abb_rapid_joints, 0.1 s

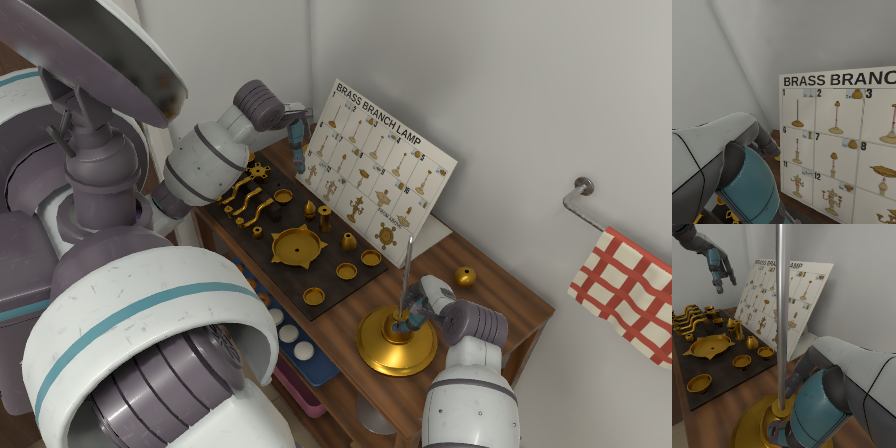R joints 33 43 -41 114 69 -57 9, 505 -47 101, -32 38 -87, 76 65 0, 20, tips 23 30 153, 23 85 154, 9 56 81. L joints 13 22 12 126 3 -94 52, 563 439 182, 19 -13 -97, -61 -79 -1, 76, tips 22 8 153, 21 -123 155, 8 -55 93. Torso joints 539. Base. Camera 13 -527 1117, 38 56 -74, 83 -55 0
T_ROB_R: MoveAbsJ [32.9,42.9,-41.0,113.7,69.1,-56.6,9.4], vmax, fine, tool0;
T_ROB_R: g_MoveTo 20.5;
T_ROB_R: Set_thumb [23.2,29.8,153.0];
T_ROB_R: Set_index [22.9,85.1,154.5];
T_ROB_R: Set_middle [8.7,56.2,81.2];
T_ROB_L: MoveAbsJ [13.5,22.1,12.4,125.5,3.4,-94.3,51.7], vmax, fine, tool0;
T_ROB_L: g_MoveTo 76.1;
T_ROB_L: Set_thumb [21.7,7.7,153.2];
T_ROB_L: Set_index [21.3,-123.0,154.7];
T_ROB_L: Set_middle [8.1,-54.6,92.7];
Set_torso [538.8];
Set_base [0.0,0.0,0.0];

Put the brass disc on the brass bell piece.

T_ROB_R: MoveAbsJ [33.2,43.0,-40.8,113.9,69.4,-57.0,9.6], vmax, fine, tool0;
T_ROB_R: g_MoveTo 21.8;
T_ROB_R: Set_thumb [21.7,28.9,153.0];
T_ROB_R: Set_index [22.3,87.8,154.6];
T_ROB_R: Set_middle [8.7,53.9,90.4];
T_ROB_L: MoveAbsJ [13.1,22.6,15.1,122.9,4.7,-91.3,51.4], vmax, fine, tool0;
T_ROB_L: g_MoveTo 63.8;
T_ROB_L: Set_thumb [21.7,2.6,154.7];
T_ROB_L: Set_index [21.7,-117.4,155.7];
T_ROB_L: Set_middle [8.1,-54.6,91.6];
